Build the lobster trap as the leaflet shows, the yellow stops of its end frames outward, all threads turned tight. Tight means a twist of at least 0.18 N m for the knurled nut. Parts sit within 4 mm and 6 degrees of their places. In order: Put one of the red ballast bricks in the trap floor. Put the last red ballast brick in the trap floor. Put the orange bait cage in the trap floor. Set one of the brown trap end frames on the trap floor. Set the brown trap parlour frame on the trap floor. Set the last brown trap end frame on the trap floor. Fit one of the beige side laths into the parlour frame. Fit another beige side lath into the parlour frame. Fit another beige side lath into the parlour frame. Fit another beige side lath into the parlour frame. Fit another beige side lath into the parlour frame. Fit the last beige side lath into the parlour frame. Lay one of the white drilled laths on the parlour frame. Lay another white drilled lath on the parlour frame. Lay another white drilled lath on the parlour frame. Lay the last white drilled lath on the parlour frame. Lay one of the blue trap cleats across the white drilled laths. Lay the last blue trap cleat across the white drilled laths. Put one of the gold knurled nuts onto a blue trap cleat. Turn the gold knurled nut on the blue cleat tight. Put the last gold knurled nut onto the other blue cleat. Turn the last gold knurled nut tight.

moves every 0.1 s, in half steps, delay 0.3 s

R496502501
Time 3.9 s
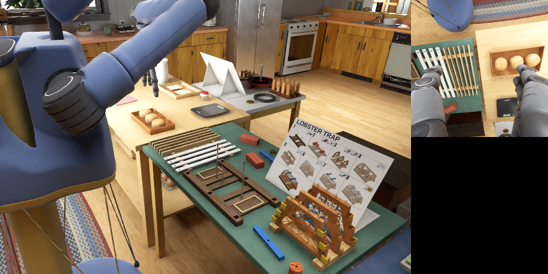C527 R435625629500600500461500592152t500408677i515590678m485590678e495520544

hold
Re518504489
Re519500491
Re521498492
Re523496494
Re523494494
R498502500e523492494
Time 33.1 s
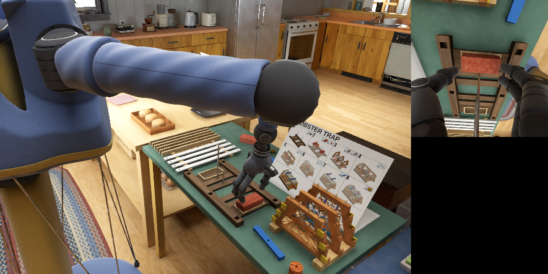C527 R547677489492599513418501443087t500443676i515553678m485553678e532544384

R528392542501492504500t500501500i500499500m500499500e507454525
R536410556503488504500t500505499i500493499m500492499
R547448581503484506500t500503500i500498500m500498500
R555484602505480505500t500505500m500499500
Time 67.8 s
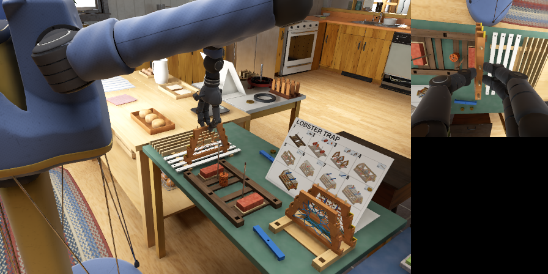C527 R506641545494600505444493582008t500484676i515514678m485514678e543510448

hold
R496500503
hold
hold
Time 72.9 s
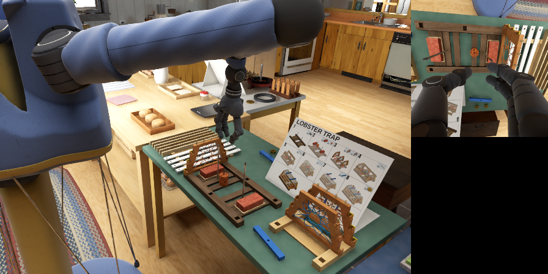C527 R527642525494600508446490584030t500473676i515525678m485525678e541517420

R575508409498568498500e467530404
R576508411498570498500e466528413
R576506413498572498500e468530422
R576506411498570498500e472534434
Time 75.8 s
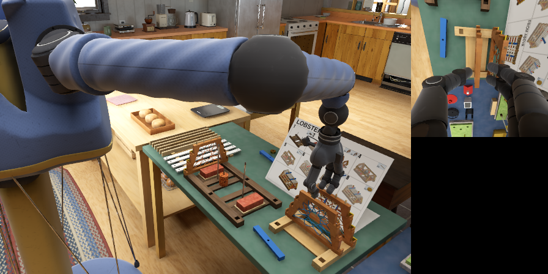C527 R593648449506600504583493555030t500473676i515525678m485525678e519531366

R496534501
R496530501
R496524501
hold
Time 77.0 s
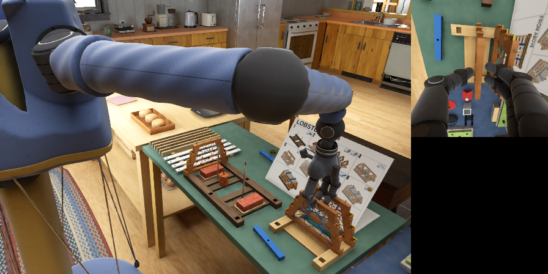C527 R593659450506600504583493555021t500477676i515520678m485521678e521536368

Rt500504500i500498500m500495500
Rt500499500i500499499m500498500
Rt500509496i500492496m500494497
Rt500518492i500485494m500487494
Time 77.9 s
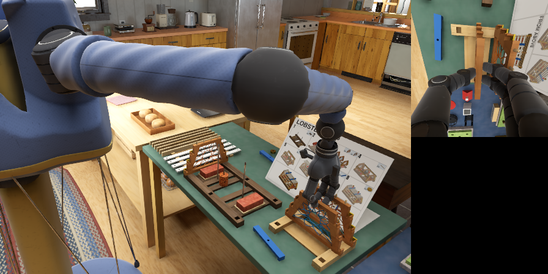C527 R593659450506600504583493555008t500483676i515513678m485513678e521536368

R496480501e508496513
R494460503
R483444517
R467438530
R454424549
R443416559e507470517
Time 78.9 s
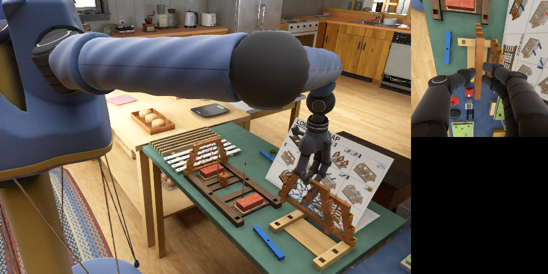C527 R585640458507600504583492555008t500483676i515513678m485513678e519528367

R438412564498470502500e508464525
R440418561500452502500e505462526
R441440559500440502500e499444527
R441466559500434502500e498432535
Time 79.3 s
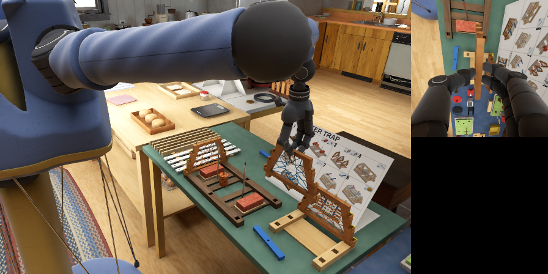C527 R572621471507600504581492558008t500483676i515513678m485513678e520519372

R441488559500432502500e504452536
R442504561500432502500e514482534
R443512559500432502500e520502533
R443514557500432502500e520504533
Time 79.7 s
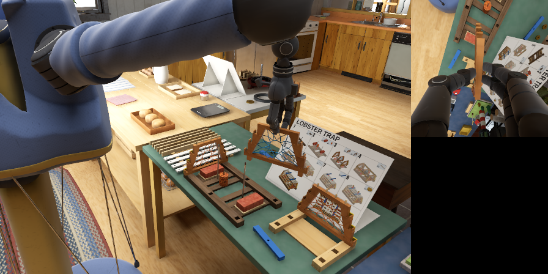C527 R560609483505600506552492585008t500483676i515513678m485513678e520505378

R443514559502434502500e521504537
R441518557500434502500e527518536
R446546552500440502500
R453578545500450502500
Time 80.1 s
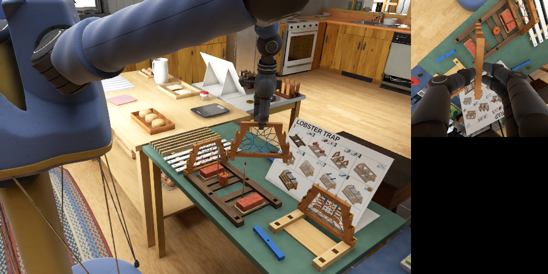C527 R549611495501600507504493600008t500483676i515513678m485513678e523499387

R460600540502458500500
R462610537502464500500e538562542
R464612535502478500500e536564540
R465604533502490500500e533570535
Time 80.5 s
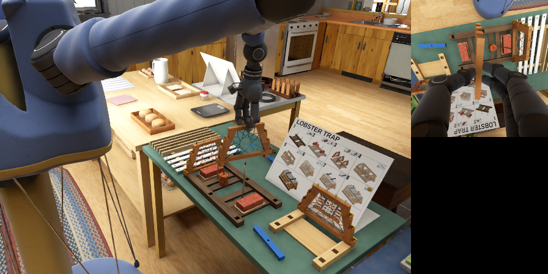C527 R538621506497600506462493592008t500483676i515513678m485513678e530503399

R470584526502496500500e525564526
R479560518
R488530510
hold
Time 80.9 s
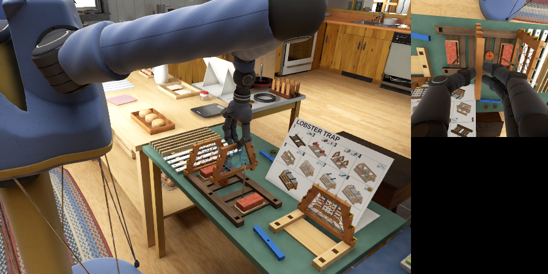C527 R531644513495600506445492583008t500483676i515513678m485513678e538514411

hold
R496498501
hold
hold
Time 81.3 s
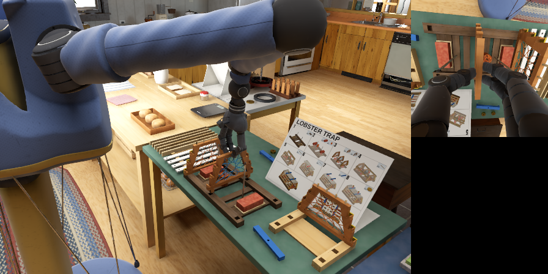C527 R528652516495600507445492583008t500483676i515513678m485513678e541519415

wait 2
R496502499
R493506497498502500500
R494508499
R494506501
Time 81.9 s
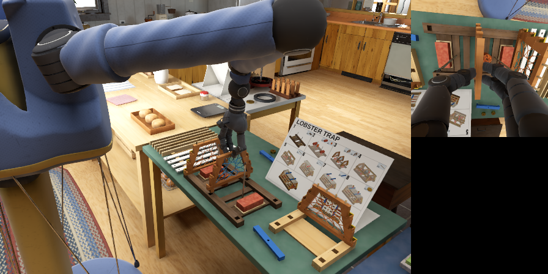C527 R528652516495600507445492583008t500483676i515513678m485513678e541519414

R496506503
R496506501
R496506501
R496506503
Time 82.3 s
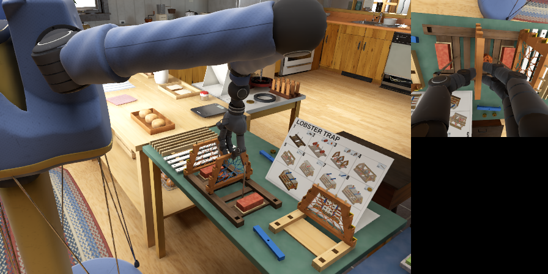C527 R528654515495600506446492584008t500483676i515513678m485513678e541520415

hold
hold
hold
R496488501
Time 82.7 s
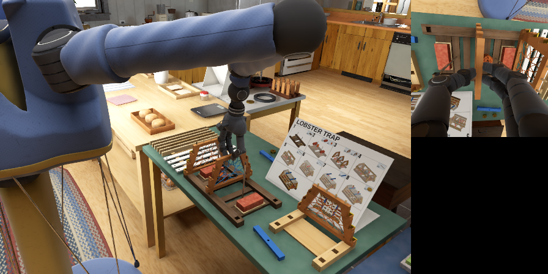C527 R528655515495600506446492584008t500483676i515513678m485513678e541521415

R496478501
R496482503
hold
hold
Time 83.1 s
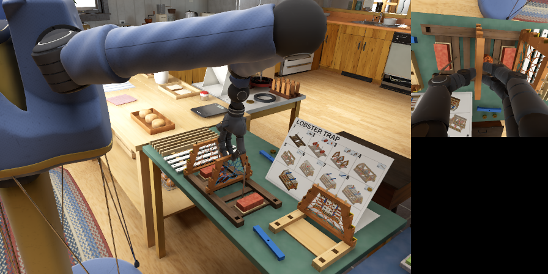C527 R528655515495600506446492584008t500483676i515513678m485513678e541521415

hold
hold
R496498501
hold
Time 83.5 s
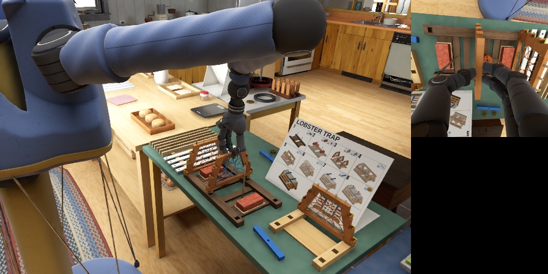C527 R528653515495600506446492583008t500483676i515513678m485513678e541520415

hold
R496500503
R497502505
R497504505
R496506503
R496506501
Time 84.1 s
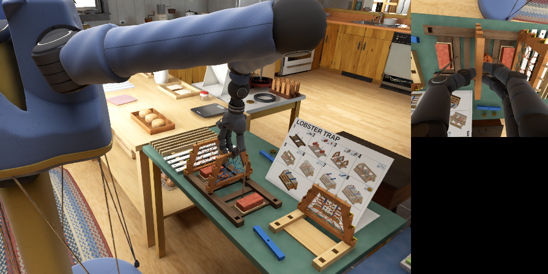C527 R528653515495600506446492584008t500483676i515513678m485513678e541520414

R496506501
R496506503
R496504503
hold
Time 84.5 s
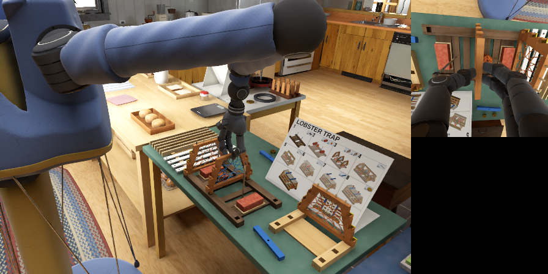C527 R528654515495600506446492584008t500483676i515513678m485513678e541521415

hold
hold
R498506502e500512486
R498514502e501516486
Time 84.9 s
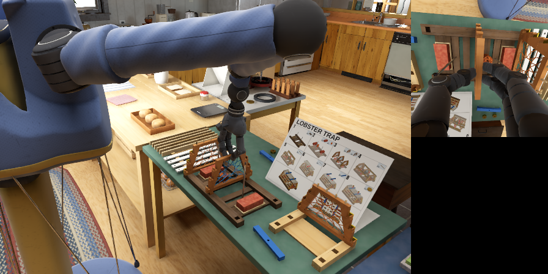C527 R528655515495600506446492584008t500483676i515513678m485513678e541522415

R498518502500500500500e502520487
R498516500500500502500e500520488
R496510501e499518484
Rt500517492i500486494m500486494
Rt500506498i500495498m500495498
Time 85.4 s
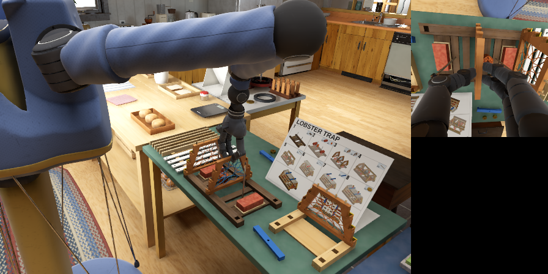C527 R528658515495600506446492584008t500483676i515513678m485513678e542522416

Rt500499500i500501500m500501500
Rt500498500i500502500m500502500
Rt500497500i500503500m500503500
Rt500496500i500504500m500504500
Rt500493500i500508500m500507500
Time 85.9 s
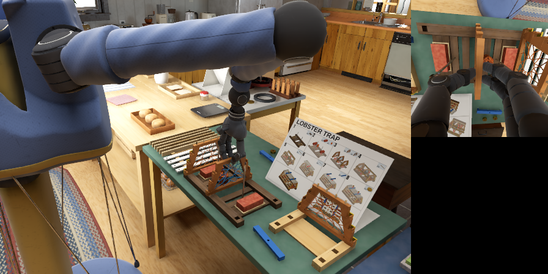C527 R528659515494600507446491583010t500482676i515514678m485514678e542523416

Rt500497500m500506500
Rt500499500
hold
hold
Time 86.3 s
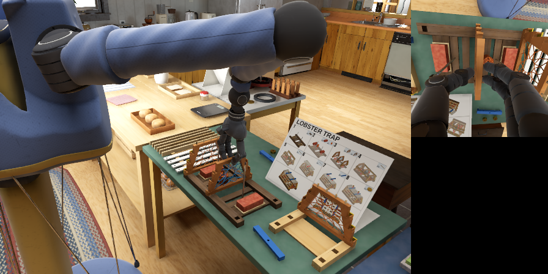C527 R528659515494600507446491583020t500477676i515519678m485519678e542523416

hold
R502476500t500497500i500502499m500503500
R511452492500498500500i500502499
R534438476500482500500i500502500m500502500
R561438457500464498500e473468438
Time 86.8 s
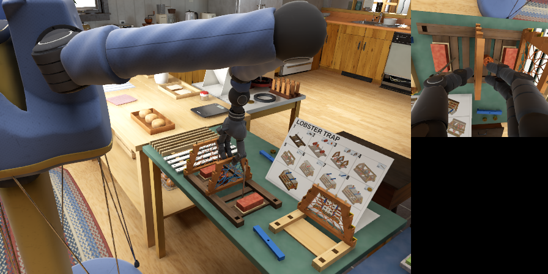C527 R528659515494600507446491584025t500476676i515524678m485523678e542523416

R583448443500448498500e472474436
R594464435500438500500e476484445
R597484430498432500500e483492460
R600496431498430498500e489498473
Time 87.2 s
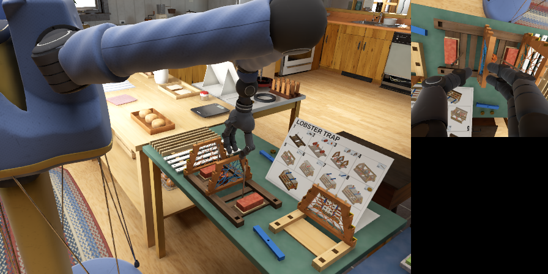C527 R536648510494600506435491576030t500473676i515526678m485526678e538516408

R600500431500432498500e493500485
R599500430500432498500e494494491
R597502428500430498500e501498504
R597502430500430498500e504498511
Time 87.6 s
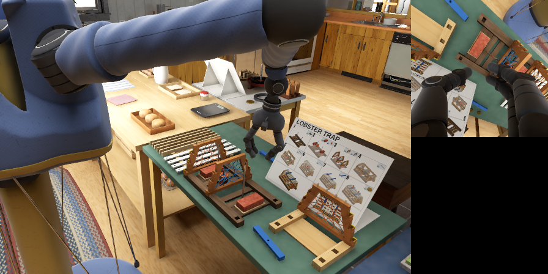C527 R554643497491600504410491543031t500473676i515526678m485526678e533512399

R597502430500430498500e508498521
R599504430499432496500e512506524
R600508431499442496500e518542511
R594514435497456496500e524582498
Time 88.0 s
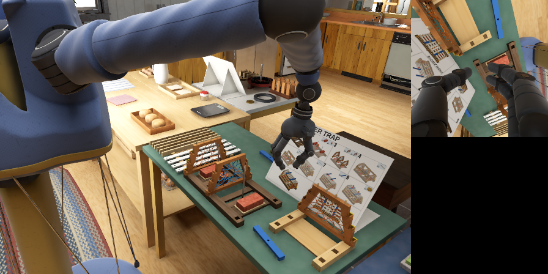C527 R578644480490600500401490487031t500473676i515526678m485526678e532509397

R575518444498474498500e524588500
R554516460
R525508481
R504500497
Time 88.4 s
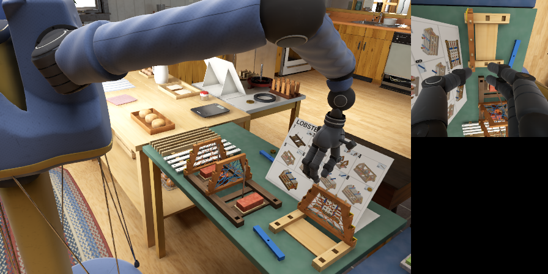C527 R600645465492600497415491448031t500473676i515526678m485526678e533514397

R494498503
hold
hold
hold
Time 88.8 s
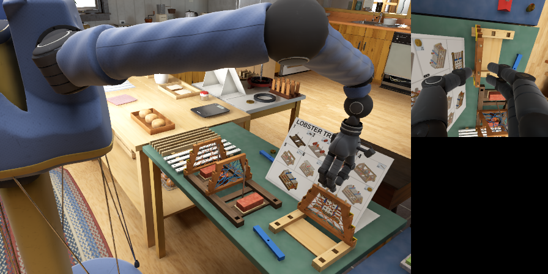C527 R607648459492600496417491444031t500473676i515526678m485526678e534519396

hold
R494516501
R494534499
R495542497
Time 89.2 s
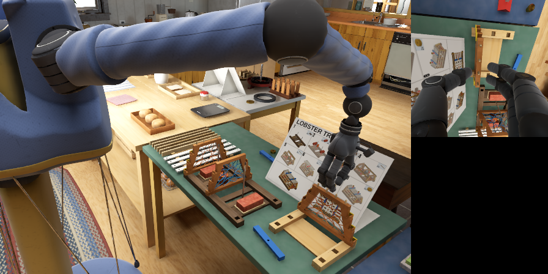C527 R607648459492600496417491444031t500473676i515526678m485526678e534519396

R498536498
R496532501
R496524501e512540512
R496512501e510534508
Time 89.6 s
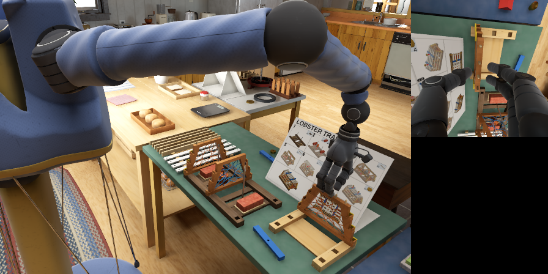C527 R607654458492600496417491444031t500473676i515526678m485526678e535522397

hold
hold
Rt500503500i500496500m500496500
Rt500504500i500495500m500495500
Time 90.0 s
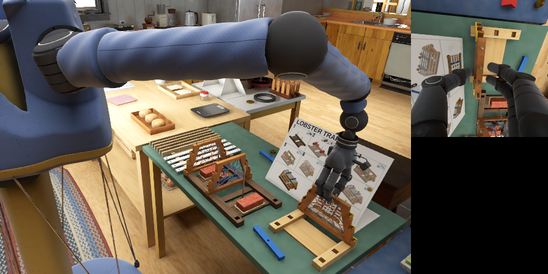C527 R607659458492600496417491444031t500473676i515526678m485526678e536526396

Rt500504500i500495500
Rt500504500i500495500m500495500
Rt500504500i500495500m500495500
Rt500504500i500495500m500495500
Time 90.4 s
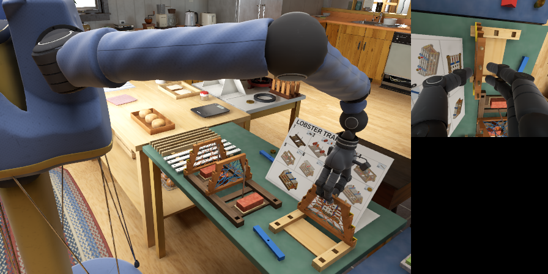C527 R607659458493600496417492444025t500475676i515523678m485523678e536527396

Rt500504500i500495500m500495500
Rt500504500i500495500m500495500
Rt500499500i500495500m500495500
Rt500504498i500496498m500497498
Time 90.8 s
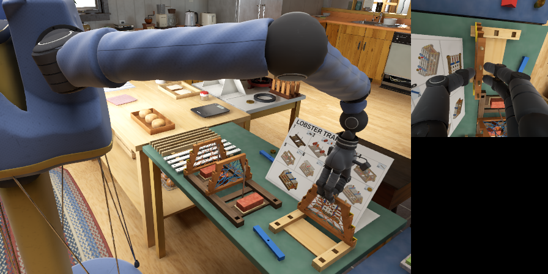C527 R607659458493600496417492444016t500479676i515518678m485518678e536526396

Rt500514494i500491495m500491495
Rt500524490i500485493m500485493
Rt500524489i500483493m500483493
Ri500483492
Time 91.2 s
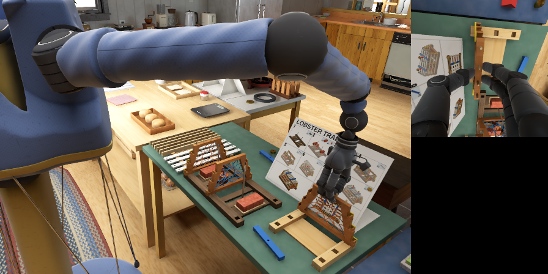C527 R607659458493600496417492444011t500480676i515513678m485513678e536526396

Ri500482492m500482492
hold
hold
R496480501
